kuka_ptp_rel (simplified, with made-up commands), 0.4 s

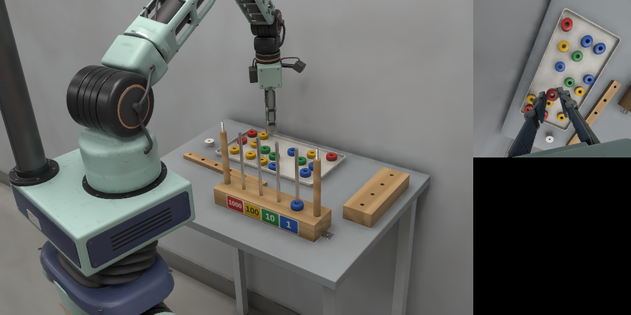R joints -14 59 13 73 -15 49 70, 599 222 84, 1 0 -100, -64 -77 0, 29. Torso joints 413. Base. Camera -379 -819 781, 55 68 -49, 75 -66 -7

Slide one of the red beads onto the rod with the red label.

PTP_REL {A1 2.26, A2 -14.57, A3 -0.96, A4 20.30, A5 2.11, A6 -6.09, A7 10.50}
GRIP(21.3)
